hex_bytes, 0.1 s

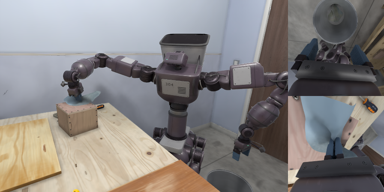R -434 360 1091, 8 93 35, 20 -36 91, 3. L 633 649 910, 0 100 -1, -87 0 -50, 94. Camera 1349, 1 29 96, 100 -3 0

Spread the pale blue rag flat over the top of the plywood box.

7FE7A480A8E0805802F36800800800800800800000
